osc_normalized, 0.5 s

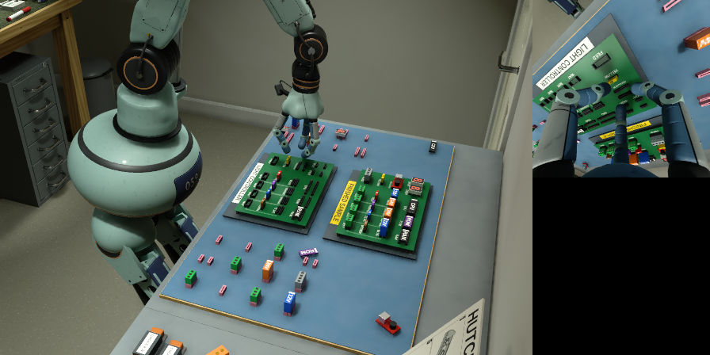R 325 42 936, -5 -9 -100, 89 46 -8, 34, tips 0 -26 147, 22 13 147, -22 12 146. Base. Camera 677 -1129 1684, -29 78 -56, 94 35 1

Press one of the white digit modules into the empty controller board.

[-0.344, 0.633, -0.014, -0.049, 0.009, 0.504, 0.52, 0.000, 0.000, 0.000, 0.000, 0.000, 0.000, 0.000, 0.000, 0.000, 0.000, 0.000, 0.000]
